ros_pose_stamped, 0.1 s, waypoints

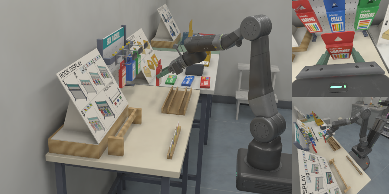R 598 -268 947, 84 1 -55, 1 -100 0, 69. Base. Camera 243 1537 1508, 22 -91 -35, -97 -24 1
pose: {position: {x: 0.5980, y: -0.2681, z: 0.9469}, orientation: {x: -0.879, y: -0.005, z: -0.477, w: 0.005}}
gripper: {position: 0.0685}
base: {forward: 0.0000, left: 0.0000, turn_left: 0.000}

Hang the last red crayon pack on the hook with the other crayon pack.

pose: {position: {x: 0.6397, y: -0.1859, z: 0.9669}, orientation: {x: -0.881, y: -0.008, z: -0.474, w: 0.004}}
gripper: {position: 0.0625}
base: {forward: 0.0002, left: -0.0004, turn_left: 0.001}
